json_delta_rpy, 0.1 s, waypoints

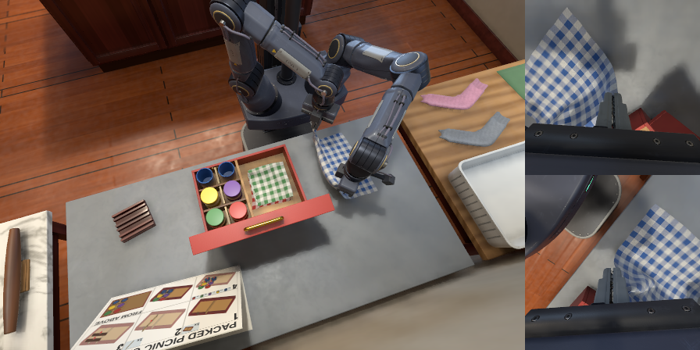R 312 -20 919, 0 0 -100, 71 71 0, 2. L 558 -21 920, 1 0 -100, 71 -70 1, 2. Base. Camera 758 -345 1730, -36 10 -93, 30 95 -2

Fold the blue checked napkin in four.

{"right": {"position": {"x": 2.7, "y": 3.7, "z": -5.5}, "rotation": {"roll": -0.1, "pitch": 0.1, "yaw": -0.3}, "grip": 0.00}, "left": {"position": {"x": 1.7, "y": 6.4, "z": -3.7}, "rotation": {"roll": 0.0, "pitch": -0.1, "yaw": 0.0}, "grip": 0.00}, "base": {"forward": 0.0, "left": 0.1, "turn_left": 0.0}}
